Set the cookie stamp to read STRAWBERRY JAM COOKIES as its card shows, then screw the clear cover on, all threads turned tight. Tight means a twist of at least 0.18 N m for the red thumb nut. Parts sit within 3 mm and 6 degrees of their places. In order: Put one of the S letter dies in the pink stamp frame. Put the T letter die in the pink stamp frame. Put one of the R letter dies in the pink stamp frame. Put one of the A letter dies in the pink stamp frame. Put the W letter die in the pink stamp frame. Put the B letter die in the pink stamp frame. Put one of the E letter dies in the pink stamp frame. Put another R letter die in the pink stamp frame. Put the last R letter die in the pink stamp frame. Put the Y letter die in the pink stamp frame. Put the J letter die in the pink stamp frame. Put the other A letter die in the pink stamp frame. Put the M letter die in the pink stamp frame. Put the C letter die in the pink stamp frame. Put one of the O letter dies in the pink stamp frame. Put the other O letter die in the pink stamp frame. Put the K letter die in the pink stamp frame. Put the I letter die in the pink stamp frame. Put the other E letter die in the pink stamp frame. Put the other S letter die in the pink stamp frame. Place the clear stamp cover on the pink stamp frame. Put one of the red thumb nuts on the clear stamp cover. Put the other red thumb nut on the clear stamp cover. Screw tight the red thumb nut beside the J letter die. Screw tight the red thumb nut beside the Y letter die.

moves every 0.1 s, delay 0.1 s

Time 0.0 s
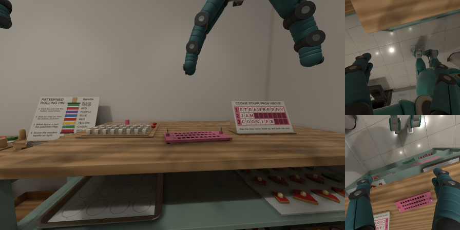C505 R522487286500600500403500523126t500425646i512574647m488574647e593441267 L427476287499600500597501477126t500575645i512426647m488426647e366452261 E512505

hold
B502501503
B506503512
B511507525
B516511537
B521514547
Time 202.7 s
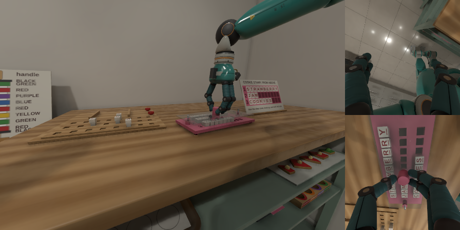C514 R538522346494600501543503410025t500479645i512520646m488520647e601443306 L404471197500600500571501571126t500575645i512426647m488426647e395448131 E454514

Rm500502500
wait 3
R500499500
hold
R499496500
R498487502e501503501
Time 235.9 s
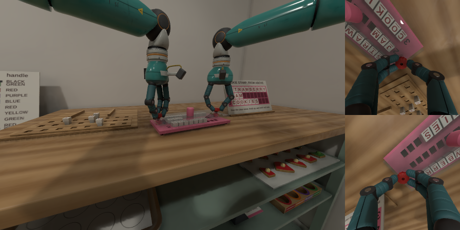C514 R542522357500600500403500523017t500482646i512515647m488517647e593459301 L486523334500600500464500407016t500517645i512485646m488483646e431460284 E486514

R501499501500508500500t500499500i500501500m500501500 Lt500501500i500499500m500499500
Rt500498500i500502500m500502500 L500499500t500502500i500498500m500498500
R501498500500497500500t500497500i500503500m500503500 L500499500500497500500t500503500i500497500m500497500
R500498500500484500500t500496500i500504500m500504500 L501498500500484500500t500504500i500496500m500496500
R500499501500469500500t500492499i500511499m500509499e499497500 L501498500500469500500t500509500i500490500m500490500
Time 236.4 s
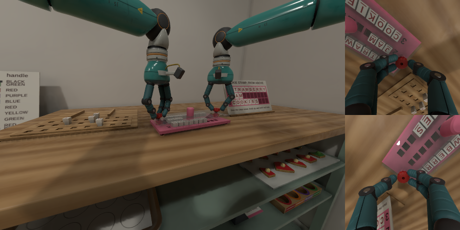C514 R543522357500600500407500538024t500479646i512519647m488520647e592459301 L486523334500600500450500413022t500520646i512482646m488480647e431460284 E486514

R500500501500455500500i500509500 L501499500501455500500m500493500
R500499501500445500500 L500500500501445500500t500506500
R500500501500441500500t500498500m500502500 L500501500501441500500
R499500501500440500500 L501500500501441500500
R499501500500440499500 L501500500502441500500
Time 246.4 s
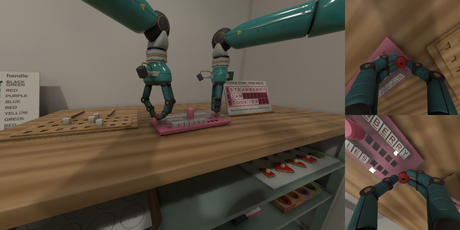C514 R542523356500600500541500591018t500482645i512517646m488518647e593464302 L485524334500600500415500553017t500517645i512482646m488483646e435449282 E486514

R500500500500557501500t500512495m500490496 L501500500499557500500t500489496i500509497m500508497
R500500501500557500500e499496500 L501500500499557501500m500508497
R499500501500557500500 L501500500499557501500i500509497
R499500501500557501500 L501500500499557500500
R500500501500557501500 L501500500499557500500
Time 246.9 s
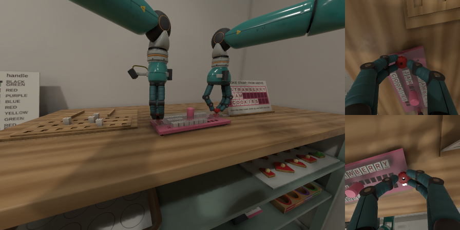C514 R542523357500600500600500508017t500483645i512516646m488518646e592463302 L486524334500600500505500600016t500517645i512483646m488484646e434453283 E486514

R500500501500557500500 L501500500499557500500
R499500500500557500500 L501500500499557500500
R499500500500557500500e499495500 L500500499499557500500
R500500500500556501500 L500500499499556500500
R500500500500557501500 L501500499499557500500e500503501
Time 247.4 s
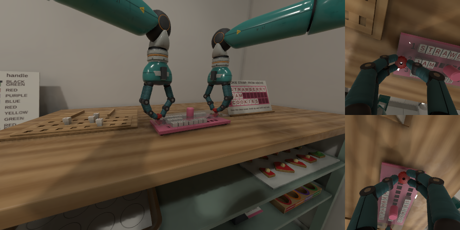C514 R542523357500600500563500423017t500483645i512516647m488518646e592462302 L486524334500600500585500553016t500516645i512483647m488483646e433456284 E486514

R500500500500557500500 L501500499499557500500
R500500500500557500500 L501500499499557500500
R500500500500557501500 L500500499498557500500
R500500500500557501500 L500500500499557500500
R500500500500557500500 L500500500499557500500t500492497i500508497m500508498
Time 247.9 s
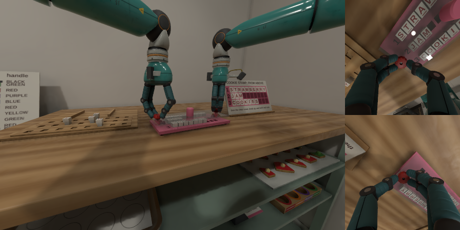C514 R543523357500600500453500411017t500483645i512516647m488518646e592461302 L486524334500600500582500443016t500516645i512483647m488483646e432458284 E486514

R500500499500557500500 L500500500499557500500t500491496i500509496m500509497
R500500499500557500500e500494499 L500501500499557500500t500490496i500510496
R500500499500557501500 L500501500499557500500
R500500500500555501500 L500500500499555500500i500509497
R500500500500548500500 L501500500499548500500
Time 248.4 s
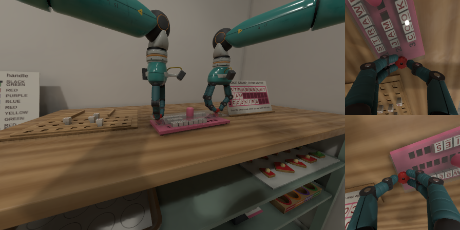C514 R543523357500600500400500498017t500482645i512516646m488518646e593459301 L485524334500600500490500401016t500517645i512483646m488484646e431460284 E486514

R500500500500537500500t500509497i500493498m500493498 L501500500499537500500t500492497i500507498m500507498
R500500499500521500500t500503499i500498499m500497499 L500500500499521500500t500497499i500502499m500502499
R500500499500508500500t500499500i500501500m500501500 L500500500500508500500t500501500i500499500m500499500
Rt500498500i500502500m500502500 Lt500502500i500498500m500498500
R501499500500497500500t500497500i500503500m500503500 L500499499500497500500t500503500i500497500m500496500
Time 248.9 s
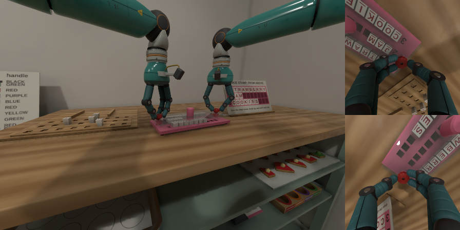C514 R542523357500600500410500543020t500481645i512517647m488519646e592459301 L485524334500600500447500415019t500518645i512482646m488483646e431462284 E486514

R501499501500484500500t500496500i500504500m500504500 L500499499500483500500t500504500i500496500m500495500
R500499501500469500500t500492500i500512500m500509500 L501499500501468500500t500509500i500491500m500490500e502494500
R500499501500454500500t500493500i500509500m500506500 L501499500501455500500m500492500
R500499501500445500500m500504500 L501499500501446500500m500495500
R500500501500442499500 L500501500501442500500
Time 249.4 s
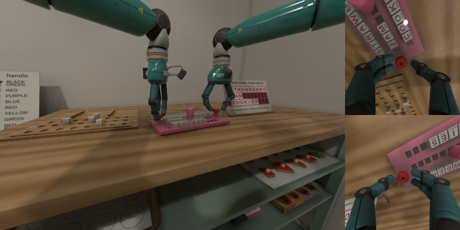C514 R543522357500600500400500490037t500473645i512527647m488527646e593460301 L486523333500600500497500400037t500527645i512473646m488473646e431460284 E486514

R499500501500441499500t500499500 L501500501501440500500t500501500
R499501500500441500500e499501501 L501500501501440500500
R499500500500440500500 L501500501501441500500
R499500501500440500500 L500500501501441500500e502493499
R499500500500440500500 L500499501502440500500
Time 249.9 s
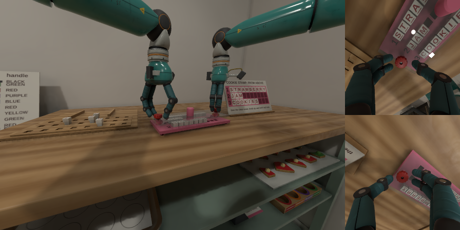C514 R542522357500600500454500411040t500471645i512528647m488528646e592461302 L486523334500600500583500444039t500529645i512472646m488472646e432458284 E486514

R499500500500440500500 L500499501502440500500
R499500500501441499500 L500500501501441500500
R499500500501441500500e500498500 L499500501501441500500
R499500499500440500500 L499500501501440500500
R500499499500440500500 L499500501501440500500
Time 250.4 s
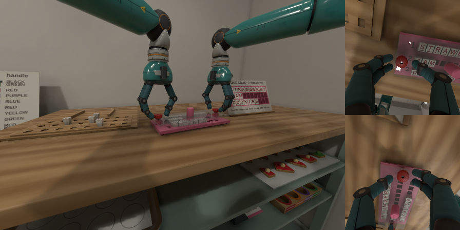C514 R542522357500600500569500427040t500471645i512528647m488528646e592462302 L486523334500600500581500559040t500529645i512472646m488472646e433455284 E486514

R500500499500440499500 L499500501501441500500
R500500499500441500500 L499500500502441500500
R499501499500441500500 L499500500502441500500e500492498
R500501499500441500500 L499500500501441500500
R500500499500441500500 L499499500501440500500
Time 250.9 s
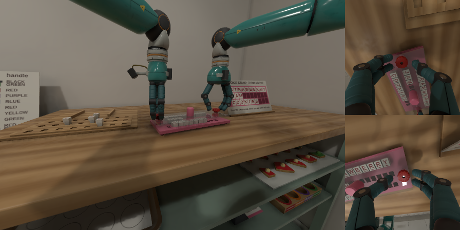C514 R542522357500600500595500530040t500471645i512528647m488528646e592463302 L486523334500600500482500598040t500529645i512472646m488472646e434452283 E486514

R501500499500441500500 L499500499501440500500
R501500499500440500500t500504500i500495500m500496500e501498499 L499501499501441500500t500496500i500504500m500504500e502490498
R501500500500440500500m500495500 L500500499502441499500
R501500500501440500500t500504500i500495500 L500500499502440500500t500496500i500504500m500505500
R501502500501441500500t500504500i500495500m500495500 L499501499501440500500t500496500i500504500m500504500
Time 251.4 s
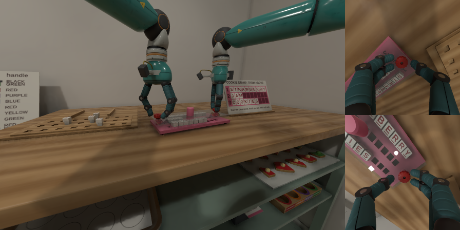C514 R542522357500600500515500599033t500475645i512524647m488524646e593463302 L485523334500600500404500527033t500525645i512475646m488475646e435448282 E486514

R501502500500445499500t500504500i500495500m500495500 L500502499501445499500t500496500i500504500m500504500
R501501500500465499500t500504500i500495500m500495500 L500501500501466499500t500496500i500504500m500504500
R500500500500487500500t500504500i500495500m500495500 L500500500500488500500t500496500i500504500m500504500
Rt500504500i500499500m500501500 Lt500496500i500504500m500504500
Rt500504501 Lt500496500i500504500m500504500
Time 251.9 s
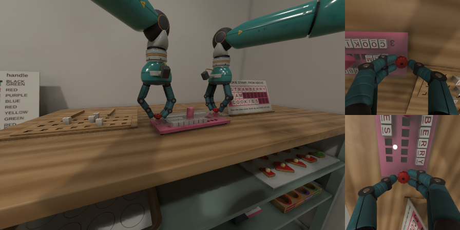C514 R542522357500600500452500588021t500480645i512518647m488518647e593464302 L485524334500600500407500464022t500520645i512480646m488481646e436445282 E486514

R500500500500503500500t500501500i500498499m500498499 L500500500500502500500t500501500i500501500m500504500
R500500500500515500500t500504498i500494498m500494498 L500500500500514500500t500499500m500501500
R500500500500529500500t500509496i500490497m500490497 L500500500499529500500t500494498i500504499m500503499
R499500500500542500500t500512495i500489497m500489497 L499500500499542500500t500488496i500508497m500506497
R499500500500552500500e499496500 L500500501499552500500i500508497m500507497
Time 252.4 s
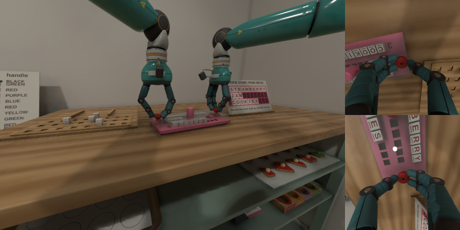C514 R542523356500600500481500598018t500482645i512517646m488517646e593464302 L485524334500600500400500493018t500518645i512482646m488483647e436446282 E486514

R499500500500556500500 L501500501499556501500t500493497i500506498m500506498
R499500500500557501500 L501500501499557501500t500492497i500507498
R499500500500557501500 L501500500499557500500t500491497m500507498
R499500500500557500500 L501500500499557500500t500489496i500508498m500508498
R499500501500557500500 L501500500499557500500i500509497m500508497
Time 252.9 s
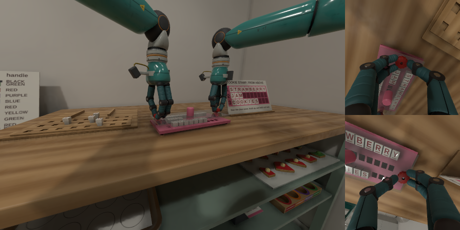C514 R542523357500600500575500566017t500483645i512516646m488517646e593463302 L485524334500600500444500583017t500517645i512483646m488484646e434451283 E486514

R500500501500557501500e499495500 L501500500499557500500
R500500501500557501500 L501500500499557500500
R500500501500557500500 L501500500499557501500
R500500501500556500500 L501500499499556501500
R500500501500557501500 L501500499499557500500
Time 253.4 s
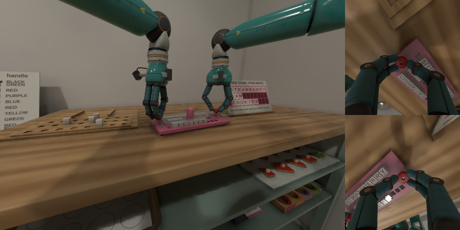C514 R542523357501600500594500466017t500483645i512516647m488517646e592463302 L486524334500600500546500589016t500517645i512483646m488484646e433455284 E486514

R500500500500557501500 L501500499498557500500
R500500500500557500500 L501500499498557500500
R500500500500557500500 L500500499499557500500e498501500
R500500500500557500500e499495500 L500500499499557500500
R501500500500557501500 L500500499499557500500
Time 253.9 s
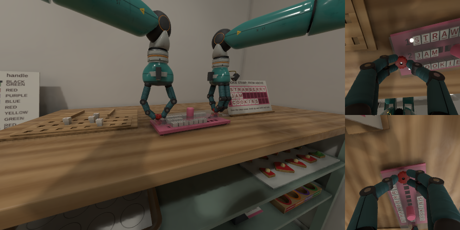C514 R542523357500600500515500401017t500483645i512516647m488517646e592462302 L486524334500600500600500503016t500516645i512483646m488484646e432457284 E486514

R501500500500557501500 L500500500499557500500
R500500499500557500500 L500500499499557500500
R500500499500557500500 L500500499499557500500
R500500499500557500500 L500500500499557500500
R500500499500557500500 L500500500499557500500
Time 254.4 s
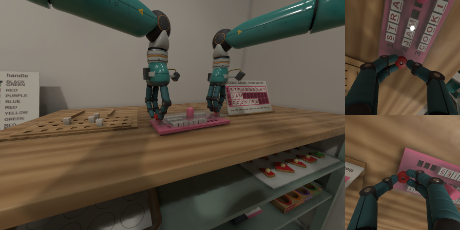C514 R543523357500600500421500439017t500482645i512516646m488516646e592461302 L486524333500600500551500414016t500516645i512483646m488484646e431459284 E486514

R500500499500556501500e501496499 L500500500499557500500
R500500499500555501500 L500500500499555500500
R500500499500548500500 L500500500499547500500
R500500500500537500500t500509497i500494498m500494498 L500500500499537500500t500492497i500507498m500507498
R500500500500521500500t500503499i500498499m500498499 L501500500499521501500t500497499i500502499m500502499
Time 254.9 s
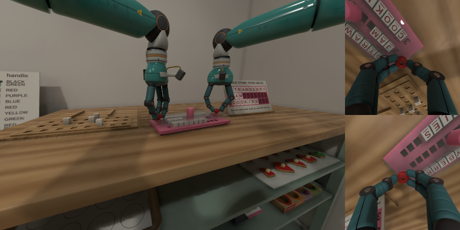C514 R543523357500600500405500531017t500482645i512516646m488516646e593460301 L485524334500600500458500409016t500516645i512483646m488484646e430461284 E486514

R501500500500508500500t500499500i500501500m500501500 L501500499500508501500t500501500i500499500m500499500
R501499500t500498500i500502500m500502500 L501499499t500502500i500498500m500498500
R500499500500497500500t500497500i500503500m500503500 L500498500500497500500t500503500i500497500m500496500
R500498500500484500500t500496500i500504500m500504500 L500498500500484500500t500504500i500496500m500496500
R500498501500469500500t500491500i500510500m500509500 L500499500501469500500t500509500i500491500m500491500
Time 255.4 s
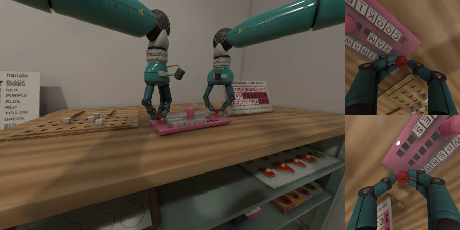C514 R543523357500600500408500538023t500479645i512519647m488519646e593460301 L485524334500600500451500413022t500520645i512480646m488481646e431461284 E486514

R501499501500455500500t500493500 L501500500501454500500i500493500
R500500501500445499500e499499501 L501500500501445500500t500506500e502494499
R500500501500441499500 L501500500501442500500
R499500501500440500500 L500499501502440499500
R499501501500441500500 L501500501502440500500
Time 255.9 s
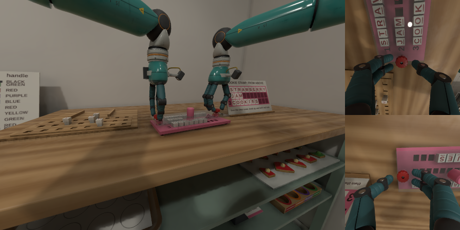C514 R543522357500600500409500458039t500471645i512528647m488527646e592460302 L486523333500600500530500405039t500529645i512473646m488473646e432459284 E486514

R499500501500441500500 L501500501501441500500
R499500500500440500500 L501500500501441500500
R499500500500440500500 L500500501501441500500
R499500500500440499500e499499500 L500500501502440500500e502493499
R499500500501441499500 L499500501502440500500
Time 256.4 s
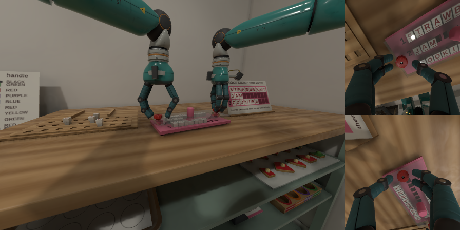C514 R542522357500600500509500400040t500471645i512528647m488528646e592462302 L486523334500600500600500496039t500529645i512472646m488472646e433458284 E486514

R499500499500441500500 L499499501501441499500
R499501499500440500500 L499500501501441499500
R499500500500440500500 L499500501501440500500
R500500499500441500500 L499500501501440500500
R500500499500441500500 L499500501501441500500e503492499
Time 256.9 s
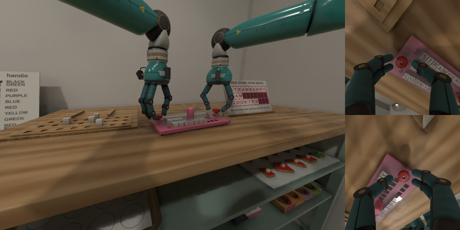C514 R542522357500600500593500464040t500471645i512528647m488528646e592463302 L486523334500600500547500588039t500529645i512472646m488472646e433455284 E486514

R500500499500441500500e501498499 L499500500501441500500
R500500499500440500500 L499500499501440500500
R500499499500440500500 L500499500502440500500
R501501499500441500500 L499501500501441500500
R501500499500441500500t500504500i500496500m500496500 L499500499501441500500t500496500i500504500m500504500
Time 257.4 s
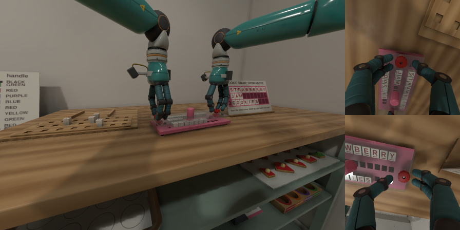C514 R542523356500600500573500568040t500471645i512528647m488528646e592463302 L485524334500600500441500581039t500529645i512472646m488472646e434451283 E486514

R501500499500440500500t500505500i500495500 L499500499501440500500
R501501500500440500500i500495500m500496500 L499500499501440500500t500495500i500504500m500504500
R501502500500441500500t500505500i500495500m500496500 L500501499501441500500t500496500i500504500m500504500
R501502500500444500500t500505500i500495500m500496500e500497500 L500501499501445500500t500496500i500504500m500504500
R501500501501465500500t500505500i500495500m500496500 L500501499501465500500t500496500i500504500m500504500
